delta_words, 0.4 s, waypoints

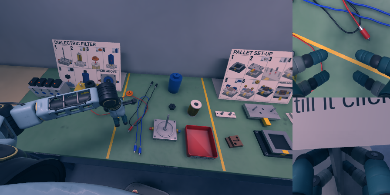R 732 355 -230, 98 2 -21, -19 52 -83, 0, tips 19 -9 130, 19 4 131, -19 7 131, -19 -5 131. L -124 563 334, 4 97 22, 25 20 -95, 35, tips 19 26 110, 19 -25 110, -19 -25 110, -19 25 110. Base. Camera 664, 0 79 62, 100 0 0

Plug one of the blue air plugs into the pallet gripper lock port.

R up 1 tipaway 0t501524486i499477487m500463469r500526484 L right 50 down 7 near 46 tipnear 7 ccw 31 tipright 5 open 1t500500500i500500500m500500500r500500500 B500500500
